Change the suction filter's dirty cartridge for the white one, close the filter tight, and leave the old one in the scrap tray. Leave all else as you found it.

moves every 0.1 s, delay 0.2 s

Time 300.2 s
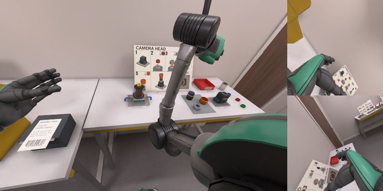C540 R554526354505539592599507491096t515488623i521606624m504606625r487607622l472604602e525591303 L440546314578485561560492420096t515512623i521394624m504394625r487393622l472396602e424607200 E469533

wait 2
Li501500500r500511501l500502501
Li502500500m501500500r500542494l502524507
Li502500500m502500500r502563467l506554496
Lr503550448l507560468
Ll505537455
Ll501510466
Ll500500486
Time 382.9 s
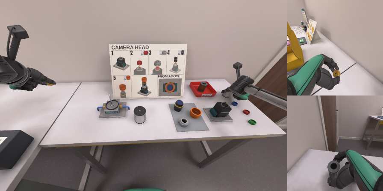C543 R630601367505579561600500492049t515515624i524579625m506579625r490540566l479539560e619554257 L401565338514581557597500476017t515469624i524437625m505435625r490457556l478458551e370534235 E498534

Rt500504500i500495500m500495500
Rt500504500i500495500m500495500
Rt500504500i500495500m500495500 Lt500490498m501507497
Rt500499500i500495500m499500500
Ri500495500m500501500
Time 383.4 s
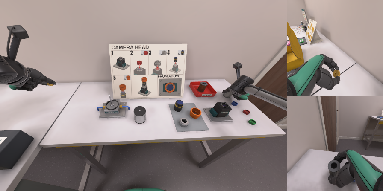C543 R630601367505579561600500492036t515520625i524571625m506572626r490540566l479539560e619554257 L401565338514581557597500476017t515469624i524437625m505435625r490457556l478458551e370534235 E498534

Rt500506499i500499500m500497499
Rt501513498i500498499m500494498r500500498l500500498
Rt501514498i499498499r500500497
Rt501511498i499496499r500500497l501500497
R500497500i499495499m500493499r500500497
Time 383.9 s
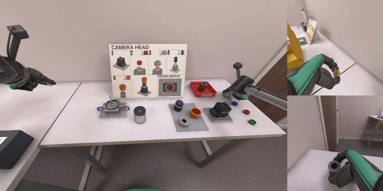C543 R630601367505579561600500492033t515522624i524568625m506571625r490540565l479539559e619554257 L401565338514581557597500476018t514469624i524437625m506435625r490457556l478458551e370534235 E498534

R501492499t500511498r500500497l501501498
R501481496m500493498r500500497l500500498
R501471492r500500497l500500498
R501463488t501512498l500500498
R500461488i500494499m500493498r500501497l500501498
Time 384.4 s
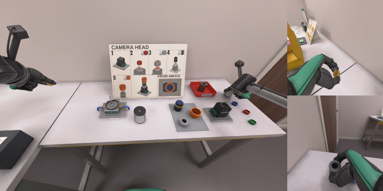C543 R630594365505579561600500492033t515522624i523568625m506571626r490540560l479540555e621552255 L401565338514581557597500476018t514469624i524437625m506435625r490457556l478458551e370534235 E498534

R500468490t501514497m500492498l500501498
R500478493t501515496m500492497l500501498
R501489497i499494498r499501499
Rt501515497l500501499
R500500500r500501499
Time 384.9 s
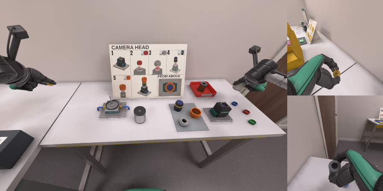C543 R630580361505579562600500492032t515522624i524568625m507571625r490541557l478541552e623547251 L401565338514581557597500476018t514469624i524437625m506435625r490457556l478458551e370534235 E498534

hold
hold
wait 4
R490493498500498500500
R479485497500495500500
R467477495500493500500
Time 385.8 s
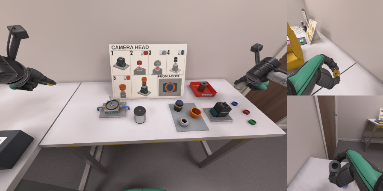C543 R630580360505579561600500493032t515522624i524568625m507570625r490542556l478542551e623547250 L401565338514581557597500476018t514469624i524437625m506435625r490457556l478458551e370534235 E498534

R458474494500491500500
R451477494500489500500
R447483494499489500500e499497506
R446488493499489500500
R446491493500488501500
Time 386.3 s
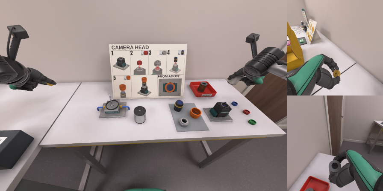C543 R609569358495579561600499508032t515522624i524568625m507570625r490542556l478542551e623545252 L401564338514581557597500476018t514469624i524437625m506435625r490457556l478458551e370534235 E498534

R445495493500488501500
R444498493500488500500
R445499493500488500500
R445500493499488500500
R444500493499488500500e487506523
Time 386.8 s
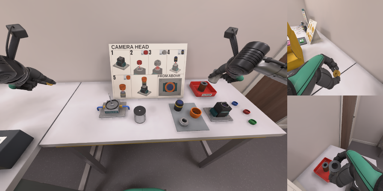C543 R579565354483579559596499529032t515522624i524568625m507570625r490542556l478542551e619548259 L401564338514581557597500476018t514469624i524437625m506435625r490457556l478458551e370534235 E498534

R444499493500488501500
R445499493500488501500 Lt501489497
R445500492500487500500
R445500493500488500500e477506526
R445499493500488500500e475504527
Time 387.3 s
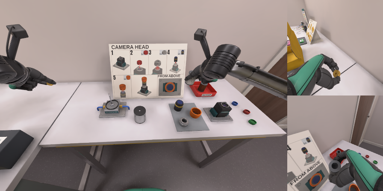C543 R549566350470579553587500549032t515522624i524568625m507570625r490542556l478542551e610552273 L401564338514581557597500476018t515469624i524437625m506435625r490457556l478458551e370534235 E498534

R445499493500488500500e472504526
R445500493499488500500e470505525
R444498493500488501500e468503524
R444500492500488500500e467503522
R445499493500488500500e466502520
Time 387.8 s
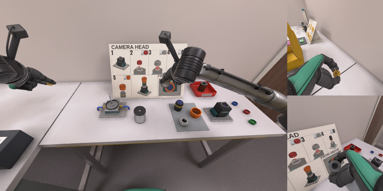C543 R516566346459580544573500568032t515522624i524568625m507570625r490542556l478542551e595554287 L401564338514581557597500476018t515469624i524437625m506435625r490457556l478458551e370534235 E498534

R445499493500488501500e465500518
R445500493500488501500e465500516
R445499493500488500500e463499514
R445499493500488500500e462498512
R446500493500488500500e463498510
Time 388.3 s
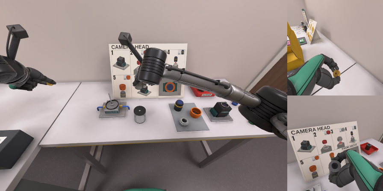C543 R489566343451580535558500581032t515522624i524568625m507570625r490542556l478542551e575554296 L401564338514581557597500476018t515469624i524437625m506435625r490457556l478458551e370534235 E498534

R450502493500490501500e464499507
R457505494500494501500e467500504
R470510496501497500500e477502501
R483514497
R494521498
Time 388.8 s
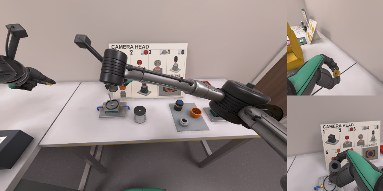C543 R462567340446580526544500590032t515522624i524568625m507570625r490542556l478542551e558554300 L402564338514581557597500476018t515469624i524437625m506435625r490457556l478458551e371534235 E498534

R499527500500500501500
R501532500
R501533500e505513496
R501527499e504509497
R500518499
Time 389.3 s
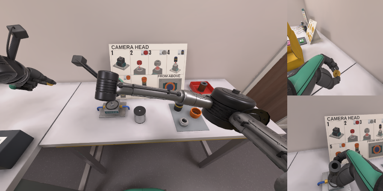C543 R460581340446580526543500590032t515522624i524568625m506570625r490542556l478542551e558561298 L401564338514581557597500476018t515469624i524437625m506435625r490457556l478458551e370534235 E498534

R500509499
hold
hold
hold
hold
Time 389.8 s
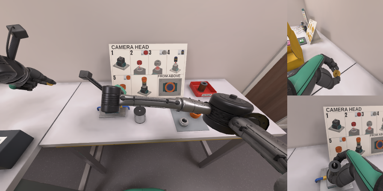C543 R460588340446580526544500590032t515522624i524568625m507570625r490542556l478542551e558563297 L401564338514581557597500476018t515469624i524437625m506435625r490457556l478458551e370534235 E498534

hold
R500499501
hold
hold
Rt502515497r499501499
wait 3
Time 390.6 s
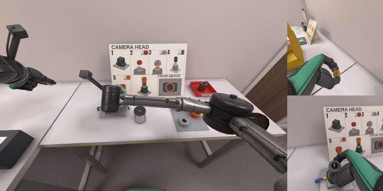C543 R460588340446580526544500590032t516522624i524568625m506570625r490543556l478542551e558562297 L401564338514581557597500476018t515469624i524437625m506435625r490457556l478458551e370534235 E498534

R500500500
R499503500
R499506500
R500507500
R501506499
R501505499
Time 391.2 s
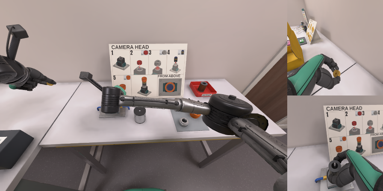C543 R459590340446580526544500590032t516522624i524568625m506570625r490543556l478542551e558563297 L401564338514581557597500476018t515469624i524437625m506435625r490457556l478458551e370534235 E498534

R500504499
hold
hold
hold
hold
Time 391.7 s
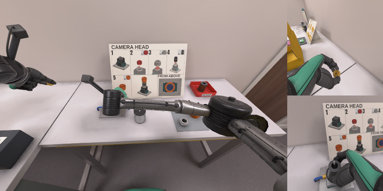C543 R460592340446580526544500590032t516522624i524568625m507571625r490543556l478542551e558564297 L401564338514581557597500476018t515469624i524437625m506435625r490457556l478458551e370534235 E498534

Rt501511498i499496499m500494498
Rt500504500i500498500m500498500
Rt500499500i500501500m500501500
Rt500499500i500501500m500501500
Rt500498500i500502500m500502500
R500499500t500498500i500502500m500502500
Rt500495500i500506500m500505500r500499501l500499501
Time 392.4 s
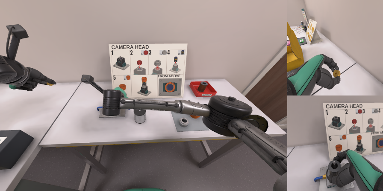C543 R459592340446580526544500590036t515520625i524570625m507572625r490543556l478542551e558564297 L401564338514581557597500476018t515469624i524437625m506435625r490457556l478458551e370534235 E498534

Rt500490500i500512500m500510500r500499502
Rt500486500i500516500m500514500r500500505l501498505
Rt500484500i500518500m500517500r500499504l501499503
Rt500487500i500514500m500513500r500499507l501499506
hold
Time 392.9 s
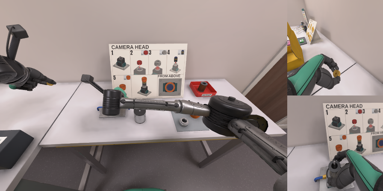C543 R459591340446580526544500590063t515508625i524585625m507586626r490542559l478540554e558564297 L401564338514581557597500476018t515469624i524437625m506435625r490457556l478458551e370534235 E498534

Rr500499504l500499504
Rr500500502
Rr500500501
hold
R501498500
R504493498
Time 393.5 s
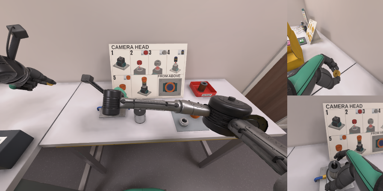C543 R460591340446580526544500590084t515497625i524596625m507596625r490540566l478539560e558564297 L401564338514581557597500476018t515469624i524437625m506435625r490457556l478458551e370534235 E498534

R508486496
R513476493e512490503
R519470491e516487503
R524471489e520489501
R530476487499502500500e524492498
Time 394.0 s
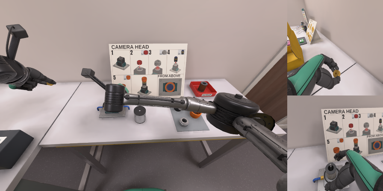C543 R465582337446580527544500590084t515497625i524596625m507596625r490540566l478539560e563561297 L401564338514581557597500476018t515469624i524437625m506435625r490457556l478458551e370534235 E498534

R537486484500504501500e530497494
R543495482500505501500e536502489
R545503481500506501500e538505486
R544507481501506501500e538505483
R542515481501505501500e538507479
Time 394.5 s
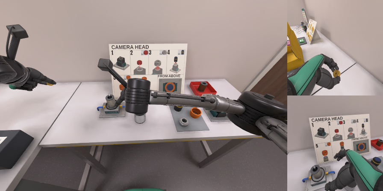C543 R485576329447579531550500587084t515497625i524596625m507596625r490540566l478539560e580560293 L401564338514581557597500476018t515469624i524437625m506435625r490457556l478458551e370534235 E498534

R538521483500505501500e536508477
R531523486500504501500
R523521489501503502500
R513513494
R505505498
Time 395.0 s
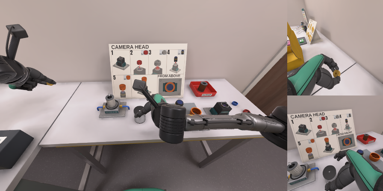C543 R502586321447577536556500583084t515497625i524596625m507596625r490540566l478539560e597564282 L401564338514581557597500476018t515469624i524437625m506435625r490457556l478458551e370534235 E498534

hold
hold
hold
hold
R497506502t500503500i500495500m500495500
R494514504
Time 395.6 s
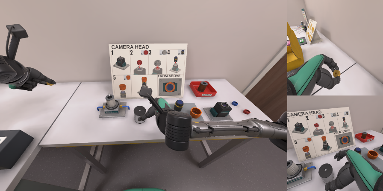C543 R504587320447576537557500582084t515497625i524596625m507596625r490540566l478539560e598564280 L401564338514581557597500476018t515469624i524437625m506435625r490457556l478458551e370534235 E498534

R491521506t500503500i500495500m500495500
R489524507t500503500i500496500m500496500e489509503
R487522507e488508505
R488518507t499503500e488507505
R491513506
